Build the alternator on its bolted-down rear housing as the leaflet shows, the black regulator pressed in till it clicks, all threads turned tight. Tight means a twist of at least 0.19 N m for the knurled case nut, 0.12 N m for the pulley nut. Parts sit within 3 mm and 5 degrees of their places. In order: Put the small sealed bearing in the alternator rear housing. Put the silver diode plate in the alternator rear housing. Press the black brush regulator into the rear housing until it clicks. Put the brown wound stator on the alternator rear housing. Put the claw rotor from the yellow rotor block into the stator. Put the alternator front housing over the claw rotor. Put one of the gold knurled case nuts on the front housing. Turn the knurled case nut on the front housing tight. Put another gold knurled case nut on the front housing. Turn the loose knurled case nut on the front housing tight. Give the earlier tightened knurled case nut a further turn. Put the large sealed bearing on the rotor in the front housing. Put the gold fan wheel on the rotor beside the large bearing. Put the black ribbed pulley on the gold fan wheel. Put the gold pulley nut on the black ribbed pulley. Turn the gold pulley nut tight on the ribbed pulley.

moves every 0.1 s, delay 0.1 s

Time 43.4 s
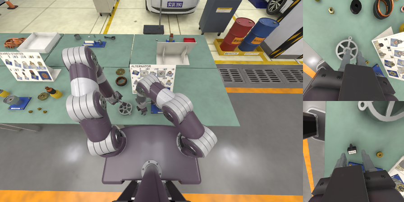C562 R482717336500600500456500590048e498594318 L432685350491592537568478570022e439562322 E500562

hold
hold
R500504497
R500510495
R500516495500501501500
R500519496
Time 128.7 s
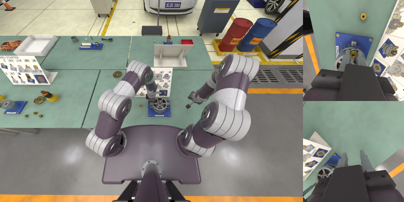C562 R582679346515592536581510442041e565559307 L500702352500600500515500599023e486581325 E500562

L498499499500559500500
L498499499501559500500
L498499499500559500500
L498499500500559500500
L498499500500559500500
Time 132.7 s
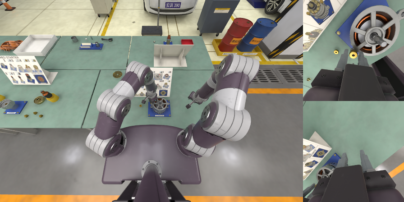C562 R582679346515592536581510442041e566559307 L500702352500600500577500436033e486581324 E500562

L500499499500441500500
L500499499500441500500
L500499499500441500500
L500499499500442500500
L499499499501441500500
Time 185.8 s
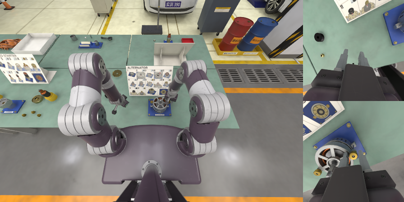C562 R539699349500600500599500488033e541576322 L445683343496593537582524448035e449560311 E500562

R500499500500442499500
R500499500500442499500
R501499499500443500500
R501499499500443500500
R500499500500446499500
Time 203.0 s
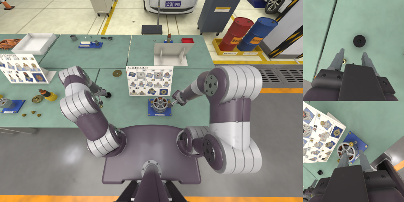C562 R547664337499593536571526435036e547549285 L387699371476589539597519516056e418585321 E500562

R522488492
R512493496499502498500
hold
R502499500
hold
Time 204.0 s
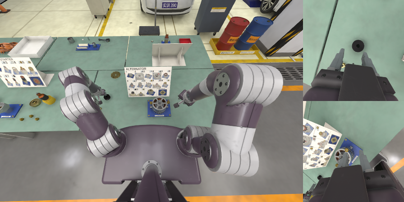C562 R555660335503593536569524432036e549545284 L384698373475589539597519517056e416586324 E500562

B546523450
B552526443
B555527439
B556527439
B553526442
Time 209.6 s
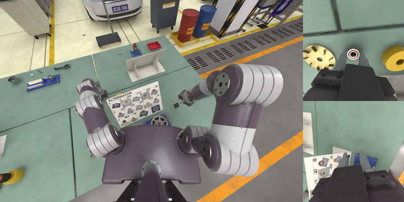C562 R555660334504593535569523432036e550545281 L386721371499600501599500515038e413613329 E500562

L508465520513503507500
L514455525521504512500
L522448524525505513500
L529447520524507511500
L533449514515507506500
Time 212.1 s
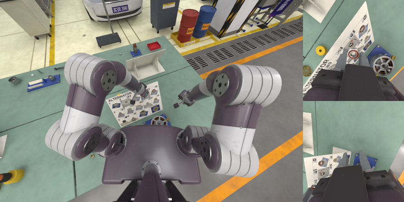C562 R555661335504593535569523432036e549545282 L490662348516592536577512437038e468550294 E500562

L518516489500505500500
L510507494
Le492514482
Le490513481
Le489513481
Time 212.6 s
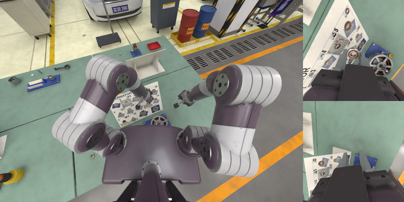C562 R555661335504593535569523432036e549545282 L496668344518592535573512432038e471552296 E500562

Le489513481
Le489513481
L499500500e489513482
L498500500
Le489512482
Le489512482
Le490512482
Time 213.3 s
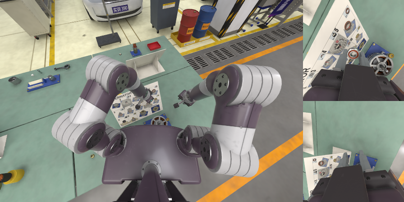C562 R555661335504593535569523432036e549545282 L496668345518592535573512432038e471553297 E500562

Le490512482
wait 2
B498498504
B492490515
B484479530
B477469544
B471461556
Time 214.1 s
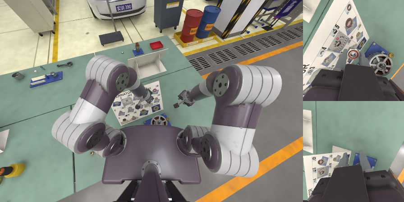C562 R556661334504594535570523432036e553545279 L497668344518592535573511432038e474552292 E500562

B466454565
B464451569
B464451570
B467454565
R499500502 B470459558
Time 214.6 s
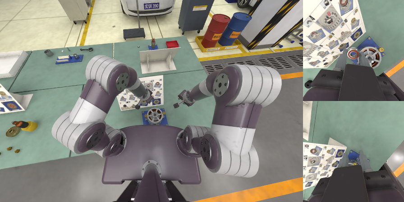C562 R555660335503593536569523432036e551545282 L496668345518592535573512432038e472553295 E500562

B475466548
B482476534
B490487519
hold
hold
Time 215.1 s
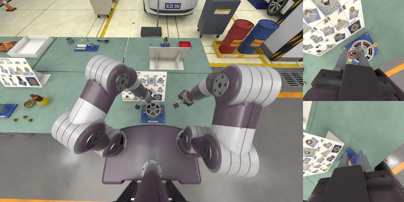C562 R554660335503593536569524432036e547545283 L495668345518592535573512433038e469553298 E500562

hold
hold
hold
hold
hold
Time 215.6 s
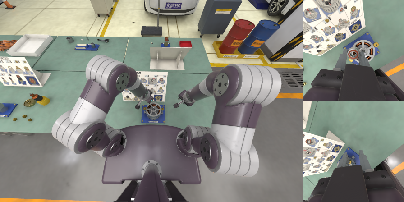C562 R555661335504594535569523432036e550545282 L496668345518592535573512432038e471553296 E500562

hold
hold
L503503497497502502500
Re500500499 L508506494493503504500e513499515
L512509491489504505500e521498524
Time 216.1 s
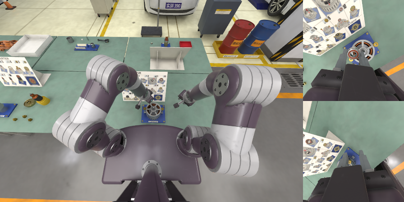C562 R555661335504593535569523432036e550545282 L497669344517593532571511431038e474553300 E500562

L514512488487505507500
L513514488486505509500
L510513489486505510500
L507513490488504508500
L505513493491502505500
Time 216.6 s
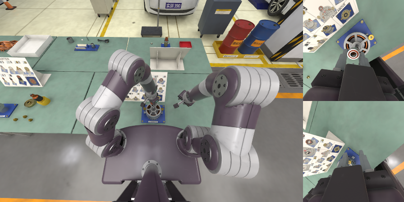C562 R555661335504593535569523432036e549546281 L503677338503600506564503423038e484559308 E500562

L502513496496501502500
L500512498
L499507499500500500500
hold
hold
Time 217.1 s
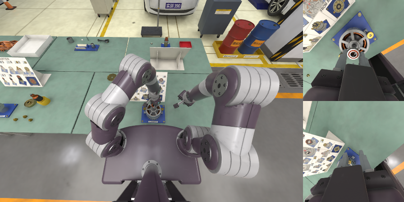C562 R555662335504593535569523432036e549546282 L504683337500600500563500422038e487563311 E500562

hold
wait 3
L499503496
L499509494
L499515496
L499518498
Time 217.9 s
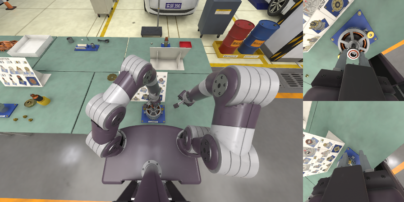C562 R555661335503593535569523432036e549546282 L504687336500600500563500422038e488566312 E500562

L499517499
L499515499
L499512499
L499509499
L499507499
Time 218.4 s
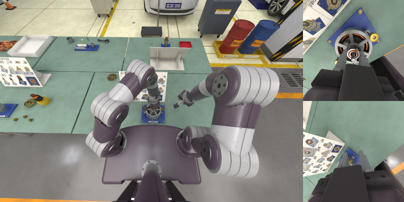C562 R555662335503593535569523432036e549546282 L504695336500600500563500422038e490573315 E500562

L500507499
L500507499
L499506499
hold
L499500499
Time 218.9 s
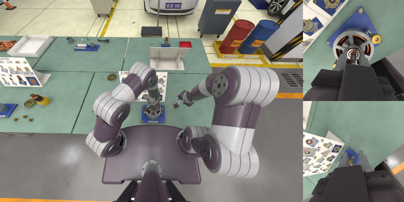C562 R555662335503593535569523432036e549546282 L504699336500600500563500422038e491575316 E500562

hold
hold
L499500499500500500511
hold
hold
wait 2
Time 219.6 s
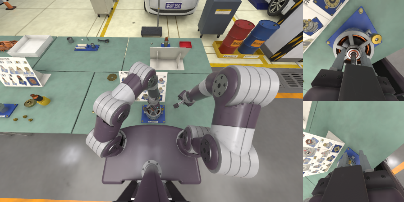C562 R555662335503593535569523432036e549546282 L504699336500600500563500422049e491575316 E500562

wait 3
L500494499
L498488498500500500467
L491484495502501499500
L483485492504501497500
L477487494507501496500
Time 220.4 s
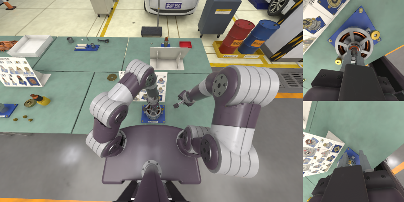C562 R555662335503594535569523432036e549546282 L501693334502600503562501422018e487570314 E500562

L472488497509500496500
L472491499510500495500
L474493499511500495500
L478495501509500498500
L481498503506499500500
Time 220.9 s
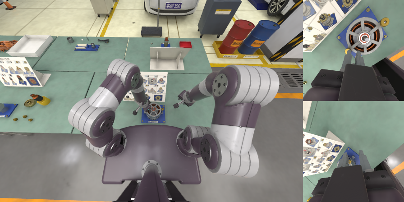C562 R555661335503593535569523432036e550546282 L488689334510597521562510422016e476565308 E500562

L484501504504499500500
L484502504504499500500
L483501504504499501500
L483500504504499501500
L484500503504499500500
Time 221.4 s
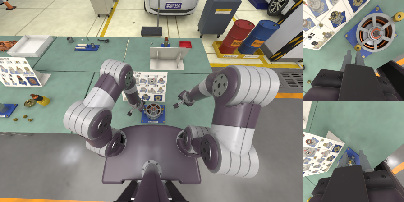C562 R555662335503593535569523432036e549546282 L479690336510595528563516424016e470566309 E500562

L475504507505499501500
L458511515505498504500
L448517518505496506500
L449519517504495506500
L458516512503495505500
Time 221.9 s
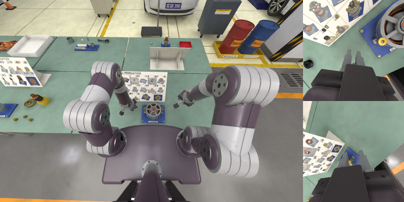C562 R555661335503593535569523432036e550546282 L457696344503593536566525429016e456573316 E500562

L471511506502496503500
L484506502501497502500
hold
hold
L500499499
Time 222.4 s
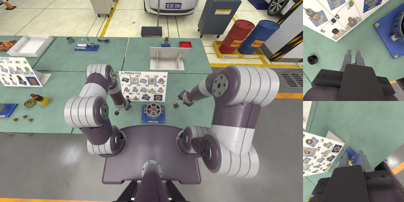C562 R555661335504593535569523432036e550546282 L449700346499593537568528432016e450577318 E500562

hold
hold
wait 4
L501499499
hold
hold
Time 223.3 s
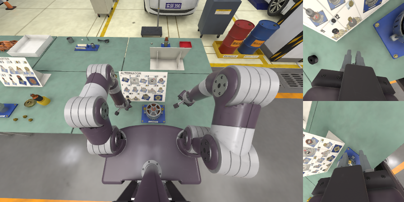C562 R555661335504593535569523432036e550546282 L449700345498593537568529432016e451577318 E500562

hold
B502502500
B508507500
B516515499
B524524499
B531531499
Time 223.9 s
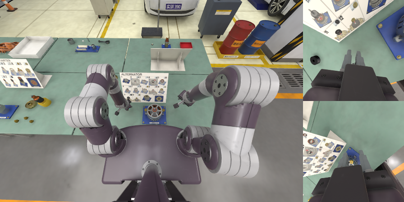C562 R554661335503593536569524432036e548546283 L448699346498593538567529432016e449577320 E500562

B537537499
B542541499
B545544498
B547545498
B547546498
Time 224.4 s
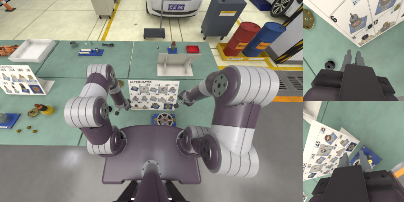C562 R555661335503593535569523432036e552546280 L449700346498593537568529432016e453577316 E500562

B544543499
B540539499
B536535499
L502498497 B530529499
B522522499
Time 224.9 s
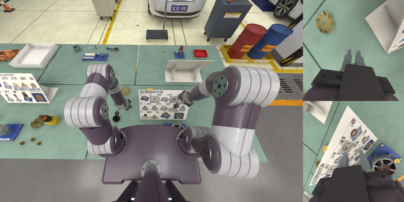C562 R556661334504594535570523432036e551546280 L450700345499593537568528432016e452577317 E500562

B514514499
hold
hold
hold
hold
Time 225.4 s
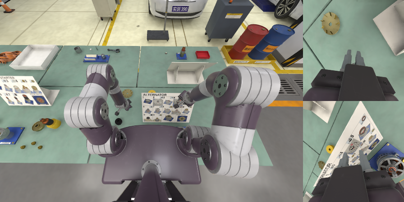C562 R555661334503593536569523432036e549546282 L449700345498593537568529432016e450577318 E500562

hold
hold
hold
hold
hold
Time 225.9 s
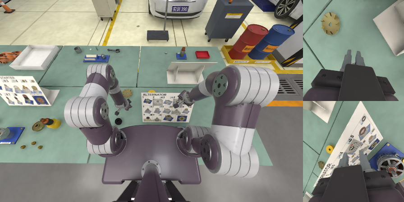C562 R555661335504594535569523432036e550546282 L449700345498593537568528432016e451577318 E500562

L500500505
L499503514499501500500
L499507527498503501500
L499510538497505502500
L498512546496507503500
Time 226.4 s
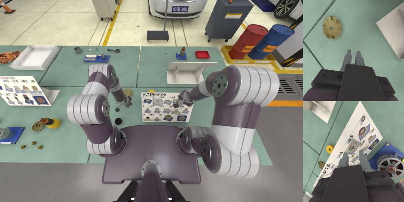C562 R555661335504593535569523432036e550546282 L449703357499594535564527428016e451581323 E500562

L497513551496509503500
L497513552491509503500
L497512550485509502500
L497510546481508501500
L498508539481506500500
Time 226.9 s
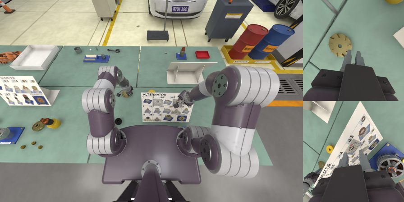C562 R555661335504593535569523432036e550546281 L447711384499599512550511414016e450598335 E500562

L499507527487504500500
L500508515495502500500
L500510506499501500500
L500510501
L500506499
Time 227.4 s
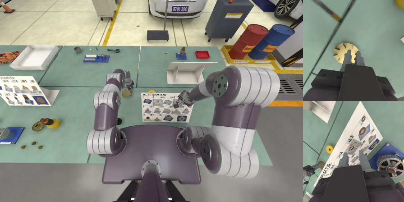C562 R555661334504593535569523432036e550546281 L447716392500600499547499412016e450614339 E500562

L500502499
hold
hold
hold
L500504500
L500510501
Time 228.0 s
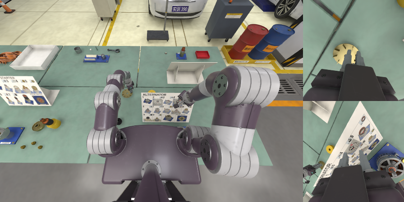C562 R555661334504593535569523432036e550546281 L447717393500600500547500412016e450615339 E500562

L500515502501499500500
L499517501
L499514500
L500509499
L500504499
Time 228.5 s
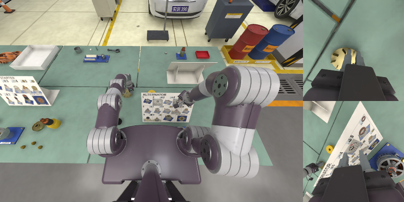C562 R555661334504593535569523432036e550546281 L447725393500600500547500412016e450625338 E500562

hold
hold
L500499499500500500484
hold
hold
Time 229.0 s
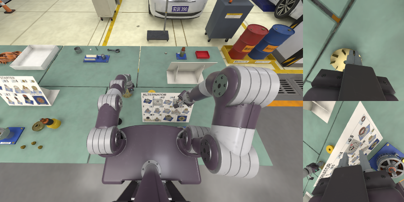C562 R555661334504593535569523432036e550546281 L447726393500600500547500412002e450625338 E500562

hold
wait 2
L501493499
L501487498
L503482492502501500500
L505479484505501500500
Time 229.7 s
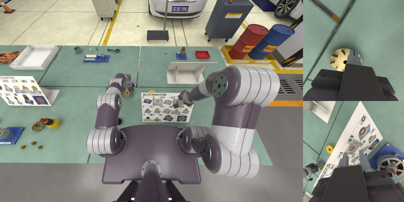C562 R555661334504594535569523432036e550546281 L448722392500600502547501412002e450618338 E500562

L509473476513501501500
L511467470520501501500
L512463465522502500500
L511462465521502500500e506451476
L512461463515502499500e507456477
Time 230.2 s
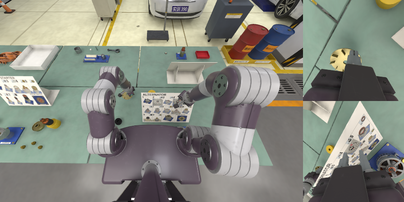C562 R555662334504594535569523432036e549546282 L453705376500593537544533417002e453587328 E500562

L513461460506502499500
L514462459500503499500
L516462458497504499500
L518462456496505500500
L518464456496506500500
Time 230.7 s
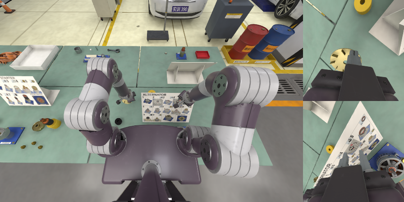C562 R555662335504594535569523432036e550546282 L461684353503592539540535415002e458564312 E500562

L517466457496506500500
L514468460497506499500
L510475468498506499500
L506483480499504500500
L503490490
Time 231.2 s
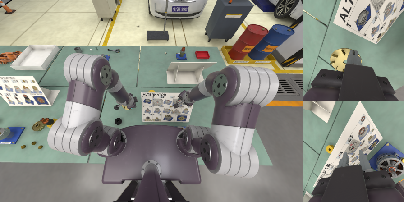C562 R555662335504593535569523432036e550546282 L468670334507593535532531410002e460549295 E500562

L502496498500501500500
hold
hold
L499498500
hold
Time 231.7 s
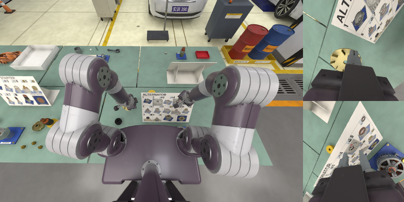C562 R555662335504593535569523432036e549546282 L468669333508593535531531410002e460548294 E500562

B499499500
B494495500
B486489500
B476481500
B468474501
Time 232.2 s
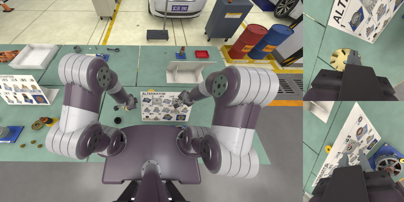C562 R556662333504594535570523432036e551546279 L469669332508594534531531410002e461548291 E500562

B460468501
B455464500
B452461500
B451461501
B451461501
